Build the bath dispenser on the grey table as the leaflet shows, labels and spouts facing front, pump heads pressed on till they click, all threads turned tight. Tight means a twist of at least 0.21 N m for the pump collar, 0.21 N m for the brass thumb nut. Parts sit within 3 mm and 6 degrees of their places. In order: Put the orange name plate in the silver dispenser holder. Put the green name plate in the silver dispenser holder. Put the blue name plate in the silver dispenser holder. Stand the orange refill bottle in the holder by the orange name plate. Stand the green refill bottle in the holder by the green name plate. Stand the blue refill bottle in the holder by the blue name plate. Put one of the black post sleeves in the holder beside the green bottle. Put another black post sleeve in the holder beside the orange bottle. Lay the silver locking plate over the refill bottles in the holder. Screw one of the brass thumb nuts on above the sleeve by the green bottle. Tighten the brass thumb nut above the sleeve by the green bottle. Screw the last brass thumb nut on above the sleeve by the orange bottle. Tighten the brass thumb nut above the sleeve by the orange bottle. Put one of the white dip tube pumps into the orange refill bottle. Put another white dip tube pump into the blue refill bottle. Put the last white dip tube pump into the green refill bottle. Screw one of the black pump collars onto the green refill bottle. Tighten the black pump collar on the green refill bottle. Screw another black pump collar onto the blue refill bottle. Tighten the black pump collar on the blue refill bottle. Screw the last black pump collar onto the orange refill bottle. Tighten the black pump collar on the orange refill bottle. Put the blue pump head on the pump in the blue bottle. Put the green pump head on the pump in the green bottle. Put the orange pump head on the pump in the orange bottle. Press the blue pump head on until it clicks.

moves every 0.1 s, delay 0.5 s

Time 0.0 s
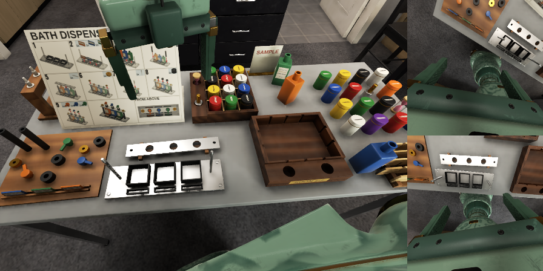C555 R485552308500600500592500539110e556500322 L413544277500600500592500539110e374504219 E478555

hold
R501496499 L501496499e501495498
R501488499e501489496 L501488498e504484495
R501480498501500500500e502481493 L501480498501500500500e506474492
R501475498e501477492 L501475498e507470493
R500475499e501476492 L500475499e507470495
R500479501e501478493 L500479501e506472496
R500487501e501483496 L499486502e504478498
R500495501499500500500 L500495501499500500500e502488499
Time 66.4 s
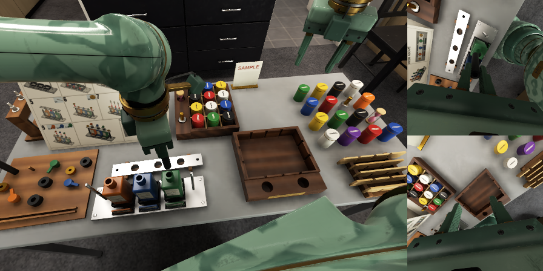C555 R563572351499600501593501462059e616527302 L478588301497600499527500404017e410521276 E478555

hold
hold
L499505500
L499511500
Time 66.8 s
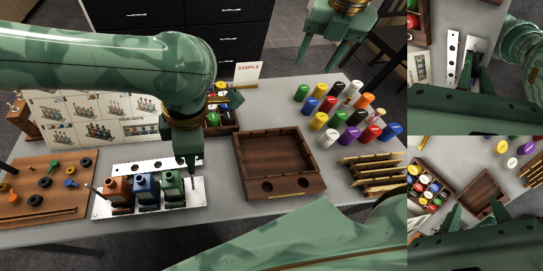C555 R563572351499600501593501462059e616527302 L489592300498600499514500401017e422525282 E478555

L499513500
L499510500
L500505499501500500500
hold
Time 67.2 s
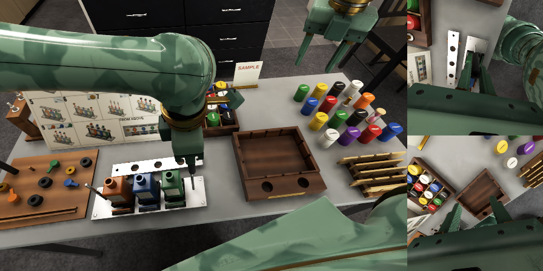C555 R563572351499600501593501462059e616527302 L489592300498600500514500401017e422525282 E478555

hold
hold
hold
L500511500
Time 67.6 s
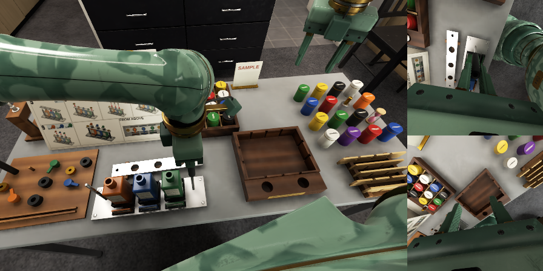C555 R563572351499600501593501462059e616527302 L489597300498600500514500401017e422528282 E478555

L500523500
L500533500
L499536500
L499537500
L500536500
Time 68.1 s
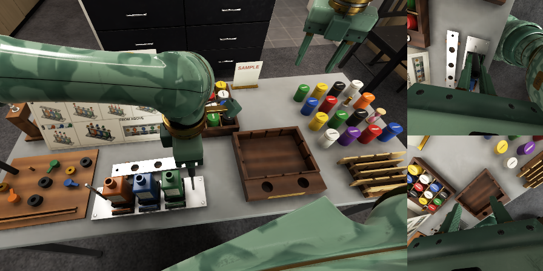C555 R563572351499600501593501462059e616527302 L489597300498600501514501401017e422528282 E478555

L500530500
L499523500
L500516500
L500510500
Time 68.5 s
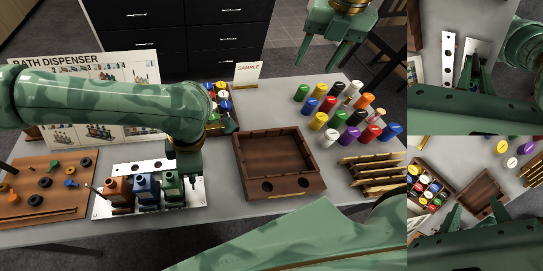C555 R563572351499600501593501462059e616527302 L489612300498600500514500401017e422537283 E478555

hold
L500501500
hold
hold
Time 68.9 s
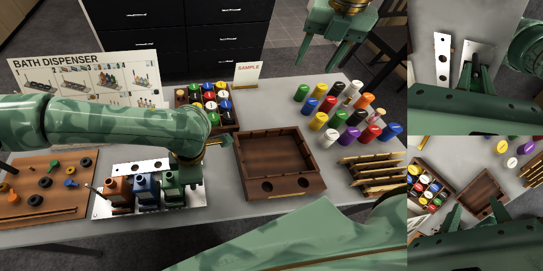C555 R563572351499600501593501462059e616527302 L488624300498600500514501401017e423546282 E478555

L500500500500500500513
hold
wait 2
L500493500
L500480500
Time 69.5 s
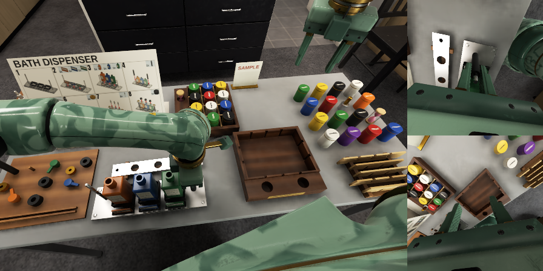C555 R563572351499600501593501462059e616527302 L488625300498600500514501401017e424548282 E478555

L494468500500498500500
L484462500500494500500
L469465502500489499500
L453474504500483498500
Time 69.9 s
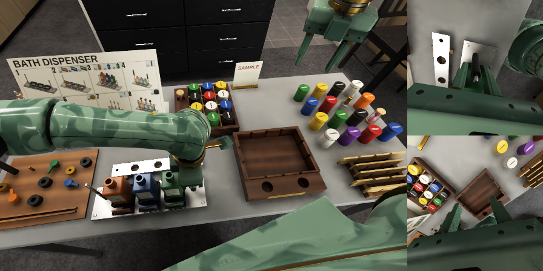C555 R563572351499600501593501462059e616527302 L488626300498600500514501401030e424548282 E478555

L442483505500478498500
L437489505501476498500e446494469
L437493505501476498500e449497465
L437496505501477498500
